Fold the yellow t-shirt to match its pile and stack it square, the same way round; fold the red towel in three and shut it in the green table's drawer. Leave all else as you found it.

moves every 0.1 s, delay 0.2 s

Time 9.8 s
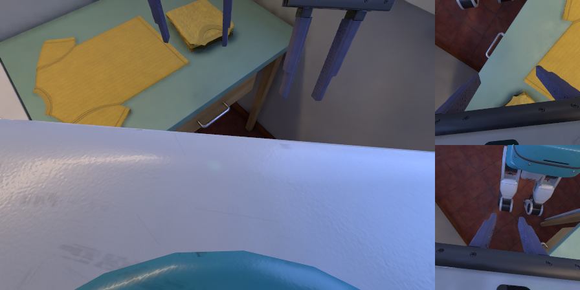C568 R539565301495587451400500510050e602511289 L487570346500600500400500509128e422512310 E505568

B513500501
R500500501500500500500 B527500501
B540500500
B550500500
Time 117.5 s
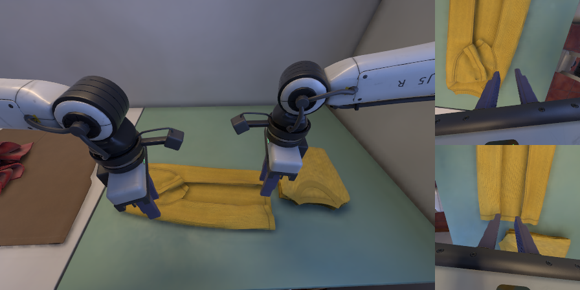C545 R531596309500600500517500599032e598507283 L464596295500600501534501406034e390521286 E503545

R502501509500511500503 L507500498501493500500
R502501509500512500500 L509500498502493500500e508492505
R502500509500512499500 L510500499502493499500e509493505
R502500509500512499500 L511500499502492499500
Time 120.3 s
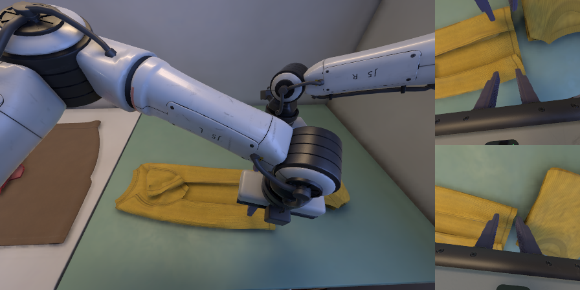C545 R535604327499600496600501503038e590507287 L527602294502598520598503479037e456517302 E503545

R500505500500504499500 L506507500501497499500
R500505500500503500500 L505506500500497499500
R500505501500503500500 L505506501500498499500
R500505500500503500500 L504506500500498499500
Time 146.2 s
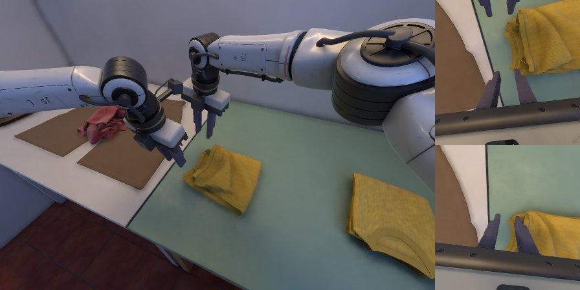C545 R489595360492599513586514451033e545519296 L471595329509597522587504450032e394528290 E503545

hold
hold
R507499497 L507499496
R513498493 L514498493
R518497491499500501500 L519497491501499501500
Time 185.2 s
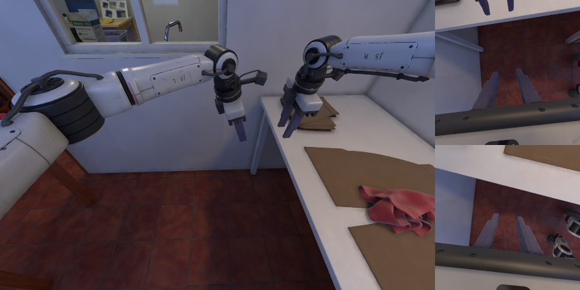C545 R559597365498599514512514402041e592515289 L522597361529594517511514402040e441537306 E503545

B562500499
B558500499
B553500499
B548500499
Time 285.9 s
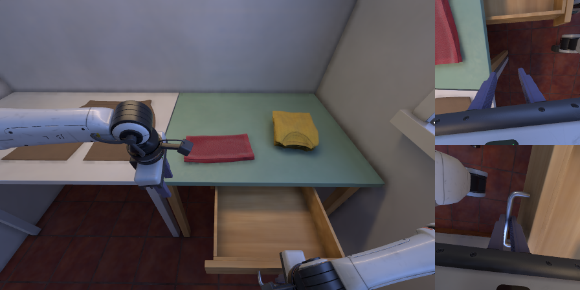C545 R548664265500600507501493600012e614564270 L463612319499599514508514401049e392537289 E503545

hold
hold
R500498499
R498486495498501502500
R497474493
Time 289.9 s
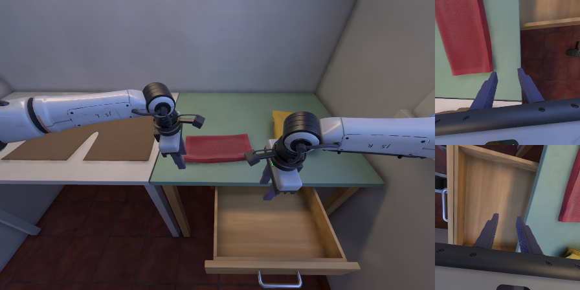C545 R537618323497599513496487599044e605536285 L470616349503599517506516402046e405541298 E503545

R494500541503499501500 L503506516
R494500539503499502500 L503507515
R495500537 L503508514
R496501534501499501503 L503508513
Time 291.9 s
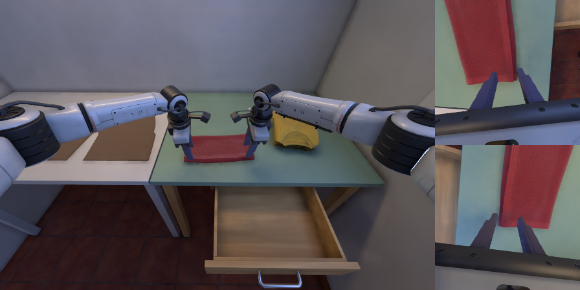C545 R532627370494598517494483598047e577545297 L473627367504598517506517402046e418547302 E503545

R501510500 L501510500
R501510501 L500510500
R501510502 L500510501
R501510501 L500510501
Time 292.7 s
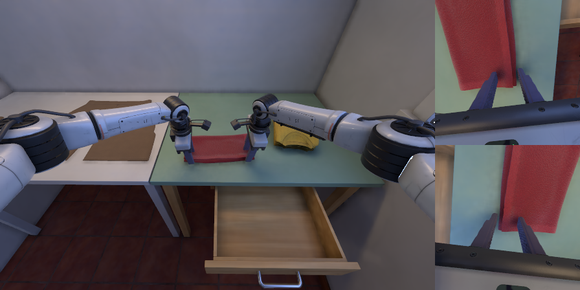C545 R532635370494598517494483598047e575550297 L474635367504598517506517402046e420551302 E503545

R500503501 L500503501
R500502501500500500494 L499501501500500500494
R500501502 L500501502499500500495
R500501502500500500494 L500501502500500500494
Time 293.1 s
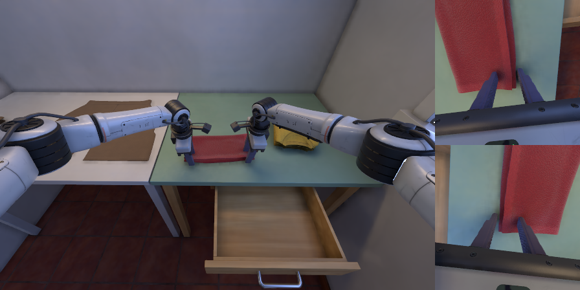C545 R532637371494598517495483598044e573551297 L473637368504598518505518402040e421552302 E503545

R500500502 L500500502
R500500502500500500497 L500500502500500500497
R500501502
R500501502500500499495 L500501502500500500496
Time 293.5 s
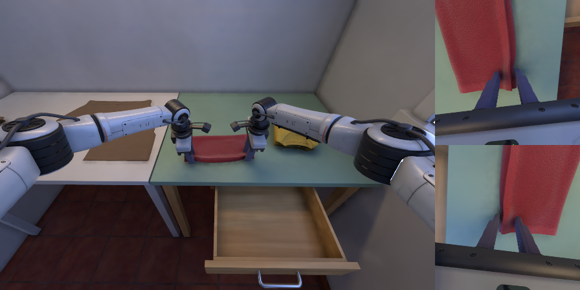C545 R532637372494598517494483598035e572552297 L473638368504598518505518402034e422552302 E503545

L500501502
R500501502500500500497 L500501502500500500496
R500501503
R500501502500500500495 L500501502499500500496
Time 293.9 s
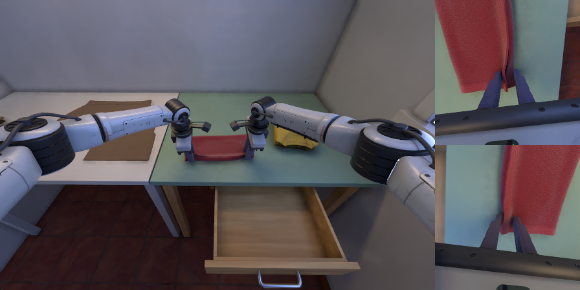C545 R532637373495598517494482598025e571552297 L473637369504598518505518402024e422552303 E503545

R500501502 L499501503
R500501502500500500497 L499501502500500500495
R500501502 L499501502
R500502502500500500495 L499501502500500500496
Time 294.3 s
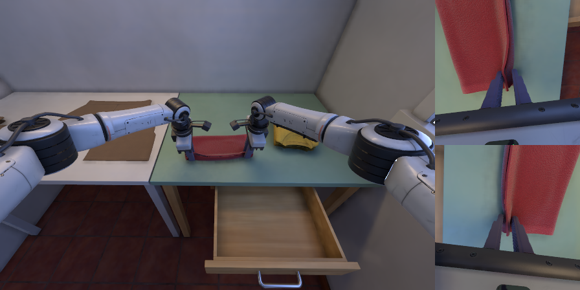C545 R532637374494598517494482598018e570552297 L473637370504598517505517402017e423553303 E503545

R500502502 L500501502
R500501503500500500493 L500502502500500500493
R500501503500500500493 L500502503500500500493
L499502502500500501495
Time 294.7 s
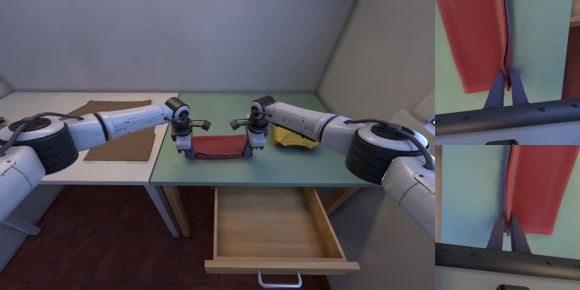C545 R532637374494598517494482598009e568552298 L473637371505598518505518402009e424553303 E503545

R500502502 L499501502500500501495
hold
hold
hold
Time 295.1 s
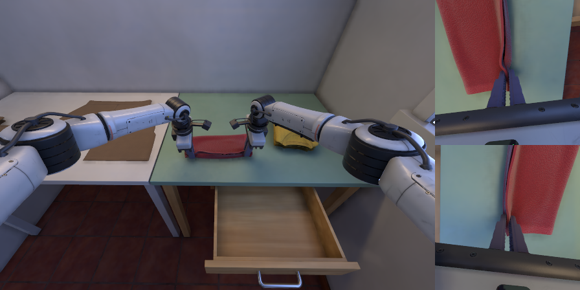C545 R532637375494598518494482598008e567552298 L473637372504598518505518402008e425553303 E503545

hold
R501497501 L500497500
R501491500 L500492500
R500488500 L499488501500499500500
R500486500 L500485500
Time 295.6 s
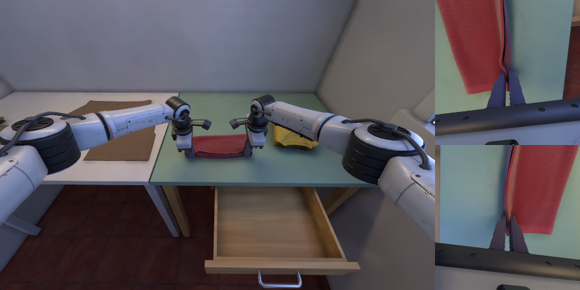C545 R532637375494598517494482598008e568552298 L473637371504598518505518402008e424552303 E503545

R500484500499500500500 L500485500
R500484500 L500485500
R500484499 L500484499
R501483499 L500483499
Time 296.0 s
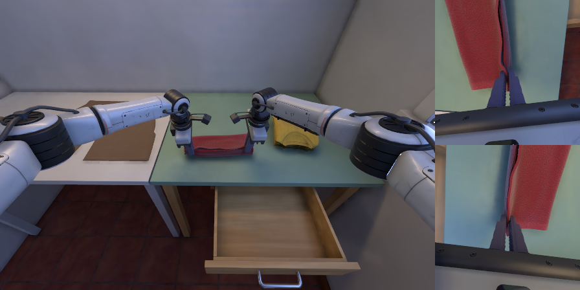C545 R532630375494598517494483598008e570548298 L473630371504598518506518402007e423548303 E503545

R501482499 L500482499
R501481498 L500481498
R501479497 L500480497499500500500
R501478495499500500500 L500479496
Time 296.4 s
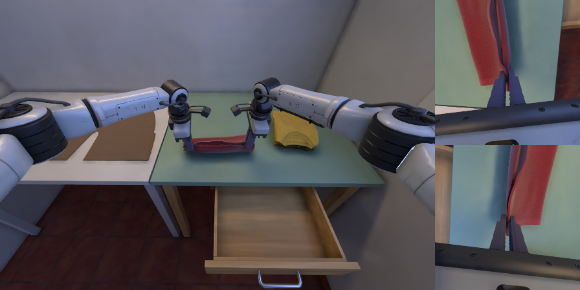C545 R532622374494598517494483598008e573543298 L473622371504598518506518402007e421545303 E503545

R501477494 L501478495
R501477493 L501478493
R502478492499501500500 L502478492499500500500
R502480490 L502480492
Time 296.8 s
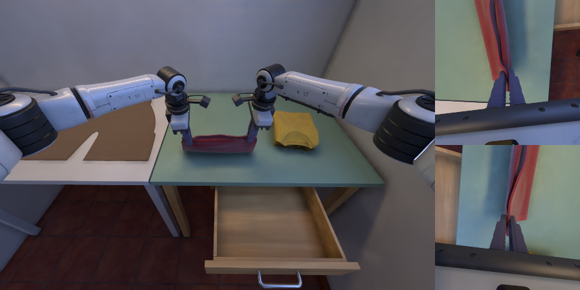C545 R532613372494599516494484598008e576539298 L473614369504598517506517402007e419541303 E503545

R503484490 L502483491
R504487489499500500500 L503486490499501500500
R507489487 L506487489
R510490485499501500500 L509489487499501500500e500491500
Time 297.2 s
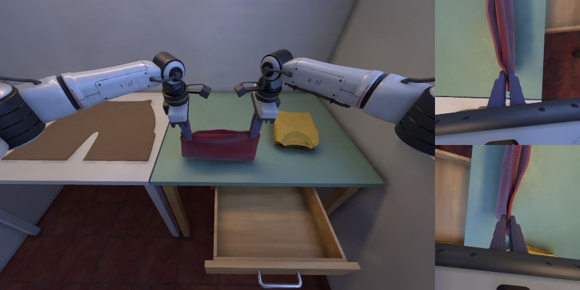C545 R534604368494599515495484599008e582533296 L475604365504599516506516401007e417536302 E503545

R514490483499501500500 L513491484
R516491482498501500500 L516491483499501500500
R519493481 L518492482498501500500
R520493481 L520493482
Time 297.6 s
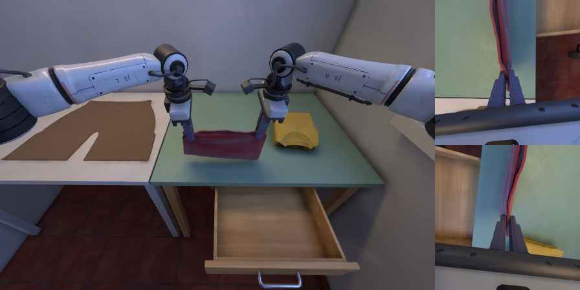C545 R539600361494599514496486599008e591531293 L479600359505599515504515401007e417533303 E503545

R520495481499501500500 L521495482
R519497481498501500500 L520496483499501500500
R518498482 L518498485498501500500
R517499484498500500500 L517500485
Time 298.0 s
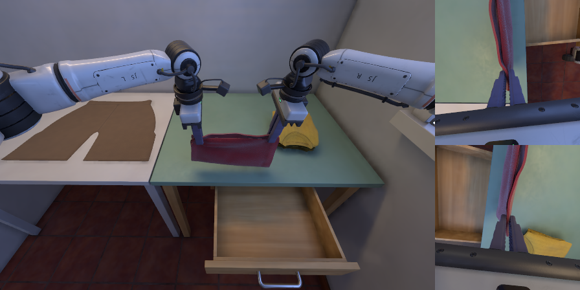C545 R546597353494599513497487599008e600530288 L487597352505599514504514401007e419532303 E503545

R517501485498501500500 L517500485499501500500
R517501485e515498488 L517501486499501500500
R516502485e515497487 L516502487499501500500
R516502486499501500500 L516502487499501500500
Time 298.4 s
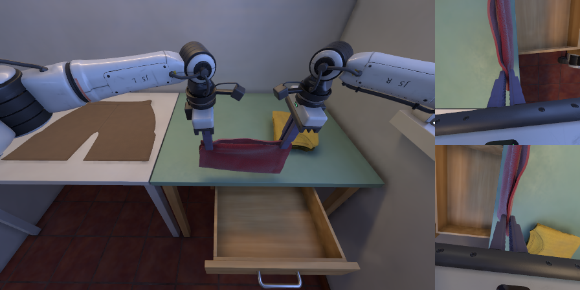C545 R554597346494599511498489599008e608530283 L495597345505599512502512401007e424532304 E503545

R516503486498501500500 L515503487498501500500
R515503487 L515504487
R515504487498501499500 L515504489
R515504488 L515504489499501500500
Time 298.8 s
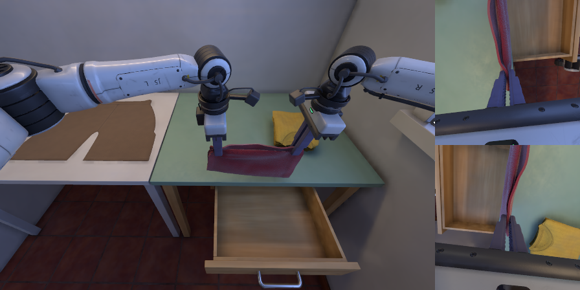C545 R562598339494599510499490600008e616529275 L503598338505599510501510400007e430532305 E503545

R514505489 L514505489
R513505489499500500500 L514505490499501500500
R513505489 L513505491
R513506490499501500500 L512505491
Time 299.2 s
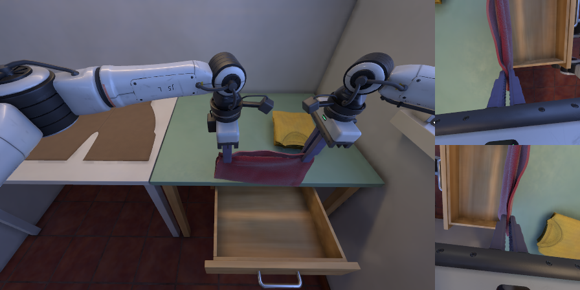C545 R568599334495600509500491600008e620530271 L509599334505599509500509400007e434533306 E503545

R512506492499501500500 L511506492499501500500
R511505492 L511506492
R510505492499500500500 L511505493
R509505493 L509505494
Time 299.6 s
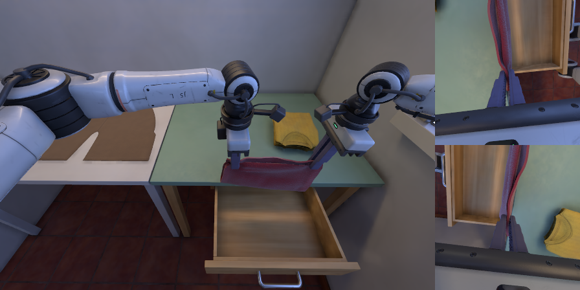C545 R573602330495600507501493600008e624532266 L514602330505600508500508400007e438534306 E503545

R505503496 L505503497499500500500
hold
R500500500
hold
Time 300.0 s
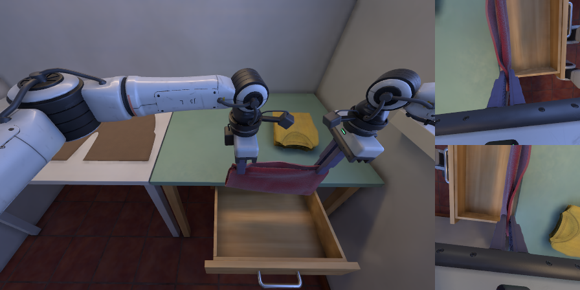C545 R577604327495600507500493600008e626533263 L518604328505600507500507400007e441535306 E503545

hold
hold
L500500500
hold
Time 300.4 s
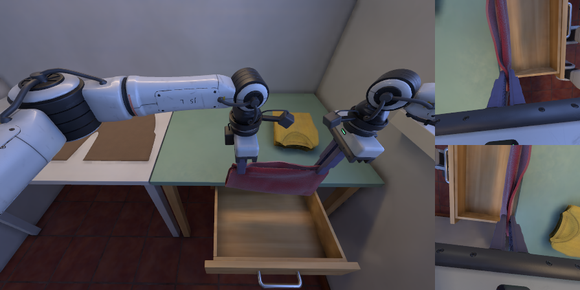C545 R577604327495600507500493600008e626533263 L518604328505600507499507400007e441535306 E503545

hold
hold
hold
hold
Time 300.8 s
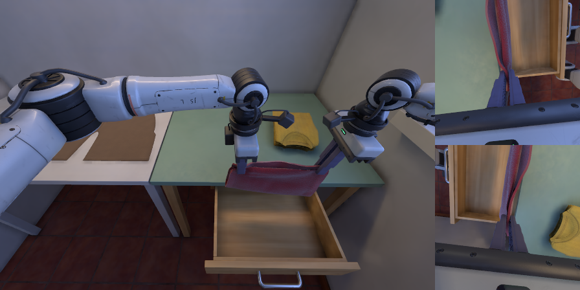C545 R577604327495600507501493600008e626533263 L518604328505600507500507400007e441535306 E503545

hold
R500504499 L500504499
R500508499500501500500 L500508499
R501510499 L500510499
R501510499 L500510498
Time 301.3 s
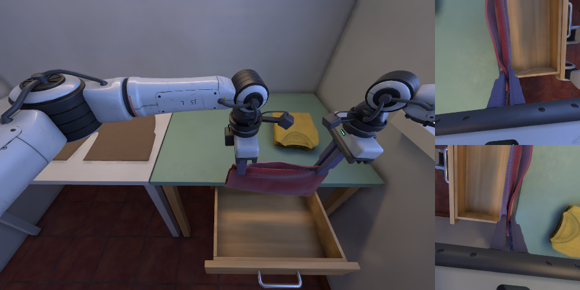C545 R577605327495600507501493600008e626533263 L518605327505600507499507400007e441536306 E503545

R501510498 L501510498
R501511498 L501511499
R500512499 L500512499500501500500
R500512499 L500513498
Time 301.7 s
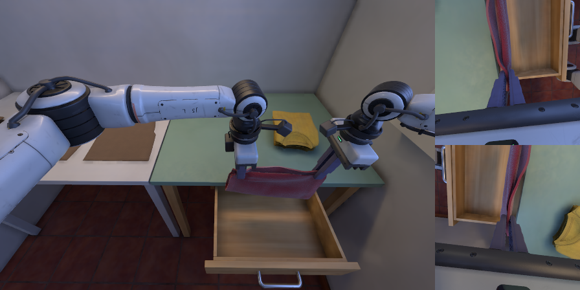C545 R577610326495600507501493600008e626534263 L518610327505600507499507400007e442538306 E503545

R500513499 L500513498
R501514498 L500514498
R501515498 L500514499
R500515499 L500515499
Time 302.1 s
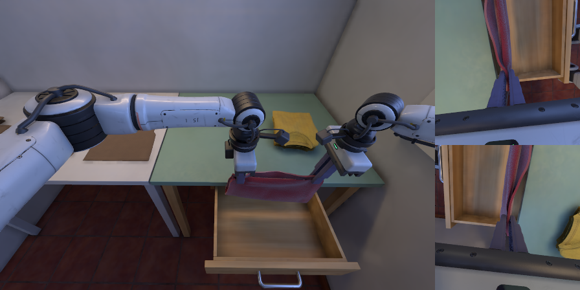C545 R577615326495600507501493600008e626536263 L519616326505600507499507400007e442541306 E503545

R500515499e500503500 L500516499
R500516499e500503500 L500516498
R500517499501500500500e500503500 L500516499501500500500
R500518499 L500517499
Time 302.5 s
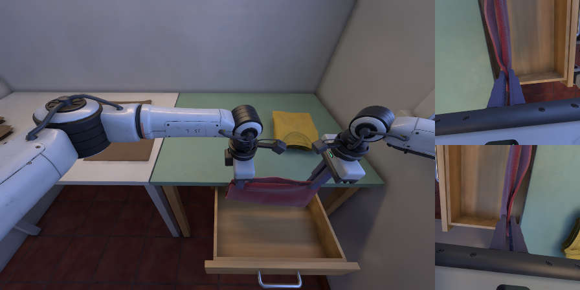C545 R577622325495600507501493600008e626539263 L519623326505600507499507400007e442545306 E503545

R500517499 L500518499
R500517499501500500500 L500518499501500500500
R500517499 L500517499
R500516498501500500500 L500516498
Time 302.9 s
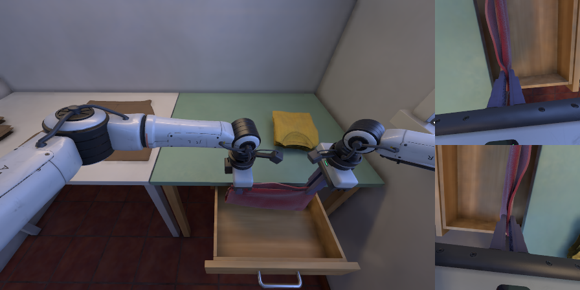C545 R578630325495600508501492600008e626541263 L519630325505600508499508400007e443548305 E503545

R500515494501501500500 L500515495501501499500
R499514491502501500500 L500514491502501500500
R500513487502500500500 L499513487502500500500
R500512485502500500500 L500512485502500500500
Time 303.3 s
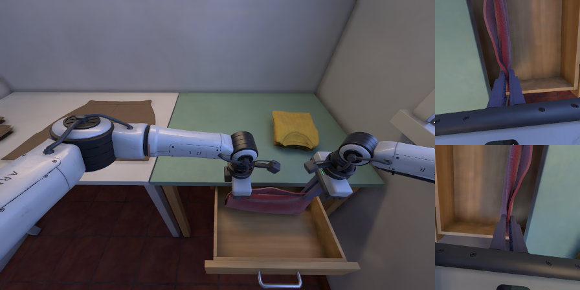C545 R577638322495599510502490599008e626544262 L519638323505599510499510401007e443553304 E503545

R500513485 L500512485
R500513486501500500500 L500512486501500500500
R500512487501500500500 L500512487
R499511487 L499512487501500500500e502503499
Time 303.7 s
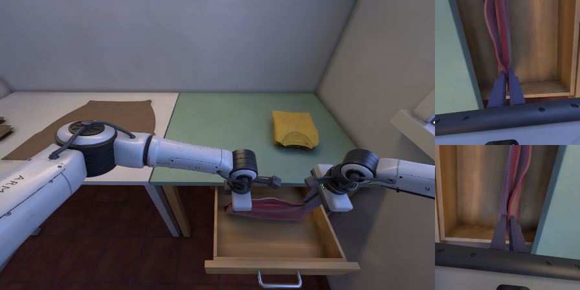C545 R577643317495599512502488599008e628546259 L519643317506599512499512401007e443555304 E503545

R500511487501500500500 L500512487
R500512487 L500512488501501500500
R500512488 L500512487
R500512489 L500511488
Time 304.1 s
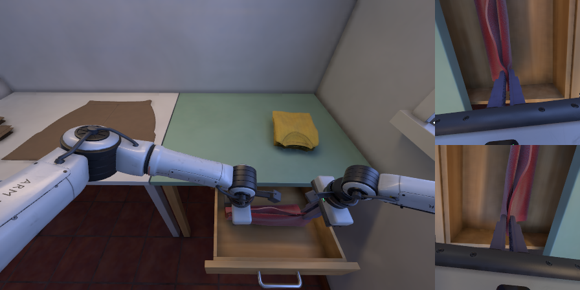C545 R577649310495599514501486599008e629548255 L518650311506599513499514401007e444558303 E503545

R500511489 L500511489
R500511489 L500511490
R500511491 L500511491
R500511491 L500511491
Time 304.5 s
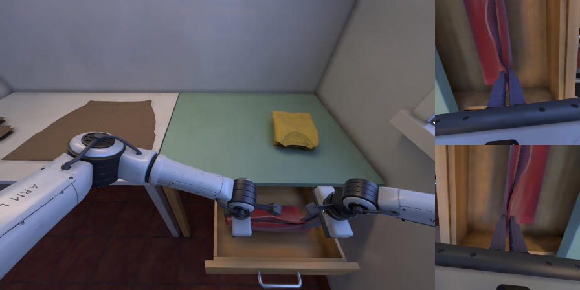C545 R577655305495599514501486599008e630550254 L518655306506599514498514401007e444561302 E503545

R500511491 L499511492
R500511492 L499511493
R500510494 L500511494
R500510495 L500510495
